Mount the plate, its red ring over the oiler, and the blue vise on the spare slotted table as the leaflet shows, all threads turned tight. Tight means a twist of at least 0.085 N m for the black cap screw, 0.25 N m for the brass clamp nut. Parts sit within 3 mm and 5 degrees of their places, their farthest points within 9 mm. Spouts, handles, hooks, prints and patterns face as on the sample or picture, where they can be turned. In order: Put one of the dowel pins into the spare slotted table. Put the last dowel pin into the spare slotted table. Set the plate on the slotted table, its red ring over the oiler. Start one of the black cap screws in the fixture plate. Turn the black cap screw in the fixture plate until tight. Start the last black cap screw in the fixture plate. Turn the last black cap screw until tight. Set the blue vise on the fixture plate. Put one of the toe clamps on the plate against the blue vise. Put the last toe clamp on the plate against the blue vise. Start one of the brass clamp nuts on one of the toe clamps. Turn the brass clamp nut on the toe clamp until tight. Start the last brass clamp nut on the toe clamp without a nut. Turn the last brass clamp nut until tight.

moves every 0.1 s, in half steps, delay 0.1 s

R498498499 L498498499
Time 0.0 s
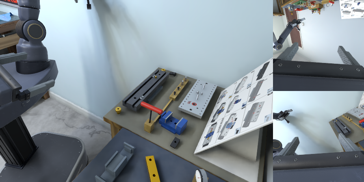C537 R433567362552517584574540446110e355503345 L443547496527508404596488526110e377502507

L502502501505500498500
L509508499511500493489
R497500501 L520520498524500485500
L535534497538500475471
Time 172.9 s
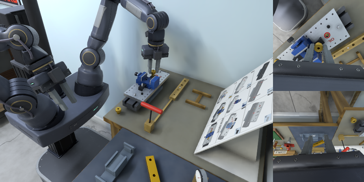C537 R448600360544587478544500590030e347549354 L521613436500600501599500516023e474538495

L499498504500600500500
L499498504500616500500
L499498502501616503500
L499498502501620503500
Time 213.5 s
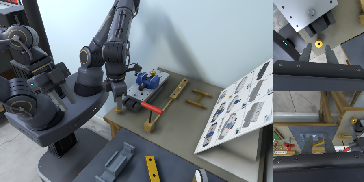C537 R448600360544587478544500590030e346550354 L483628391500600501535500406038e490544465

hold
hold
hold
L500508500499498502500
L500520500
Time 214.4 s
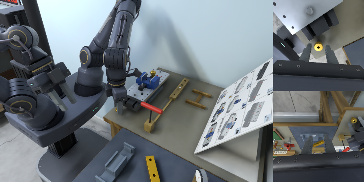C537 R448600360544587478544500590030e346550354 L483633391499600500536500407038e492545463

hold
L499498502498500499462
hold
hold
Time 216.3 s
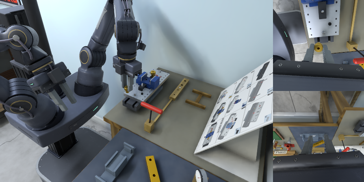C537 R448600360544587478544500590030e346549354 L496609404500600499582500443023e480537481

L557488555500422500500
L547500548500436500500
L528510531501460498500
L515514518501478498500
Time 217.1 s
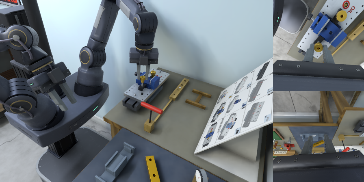C537 R448600360544587478544500590030e346549354 L508609416500600500600500497023e476536486

hold
L497502501498500499500
L499506502
L499508502498500499500
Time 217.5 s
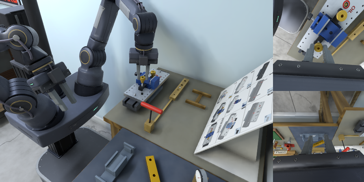C537 R448600360544587478544500590030e346549354 L508610416501600499600499497023e476536486

L499510502
L497510501
L499510502
L499510502
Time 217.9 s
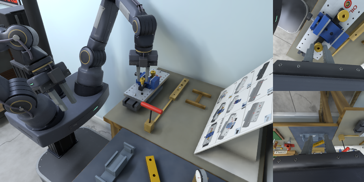C537 R448600360544587478544500590030e346549354 L508612416501600499600499497023e476536486

L499510502
L497510501
L499508502
L499498502
hold
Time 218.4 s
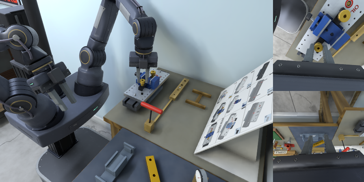C537 R448600360544587478544500590030e346549354 L508613416500600499600500497023e477536485

hold
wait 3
L499498502500514500500
L499498502500534500500
L499498502500566500500
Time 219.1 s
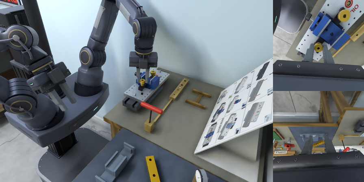C537 R448600360544587478544500590030e346549354 L508613416500600499600500490023e477537486

L499498502501596498500
L499498502501612498500
L499498502501618498500
L499498502501618498500
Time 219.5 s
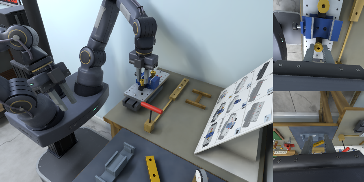C537 R448600360544587478544500590030e346549354 L508613416500600499571499430023e478537486

L499498502499616497500
L499498502499616496500e512508508
L499498502499616496500
L500498500499616497500
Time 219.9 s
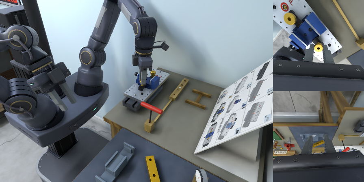C537 R448600360544587478544500590030e346549354 L508613416500600499497499400023e480539488

L500498500499618497500
L500498500499618497500
L500498500499618497500
L500498500499618497500e518510508
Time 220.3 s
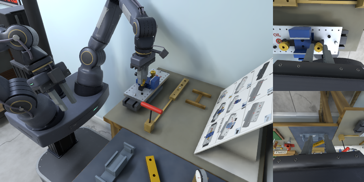C537 R448600360544587478544500590030e346549354 L508613416500600499424499435023e482540489

L500498500499618497500
L500498500499618497500
L500498500499614497500
L498498499499616496500
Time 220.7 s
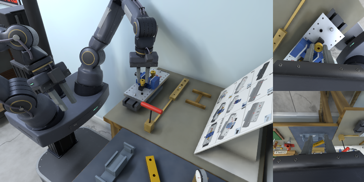C537 R448600360544587478544500590030e346549354 L508614416499600499401500513023e486542490

L498498499499616496500e522518510
L498498499499616496500
L498500499499612497510
L498500499499584497507
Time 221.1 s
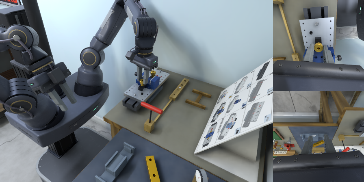C537 R448600360544587478544500590030e346549354 L508614416500600500441500581023e491546492

L497500501499550497500
L497500501499502497500
L497500501498460499500
L499498502498422499500e482486498
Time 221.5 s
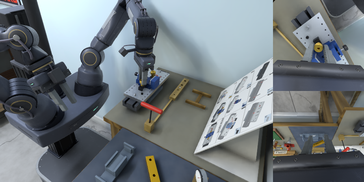C537 R448600360544587478544500590030e346549354 L508614416500600500462500592030e491546492

L500498500498398499500
L498498499500386500500
L497498501499382502500
L499498502499380502500
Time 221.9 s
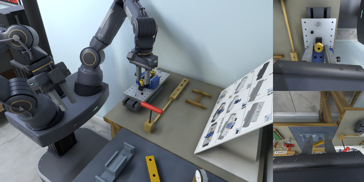C537 R448600360544587478544500590030e346549354 L508614415501600499410501544030e487543490

L499498502497382501500
L498498499498382499500e485492495
L497500501499382502500
L499500502499382502500
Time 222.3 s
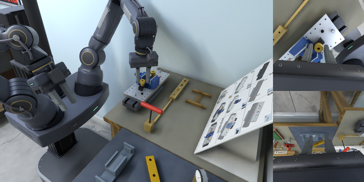C537 R448600360544587478544500590030e346550354 L508614415501600499407500463030e483541489

L499498502499382502500
L497498501499384502500
L499498502499382502500
L497498501499382502500
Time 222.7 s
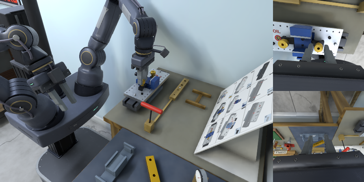C537 R448600360544587478544500590030e346550354 L508614416500600499467499406030e480539487

L497498501500384500500
L499500502500384500500
L499500502499384502500e496496499
L498500499497384501500
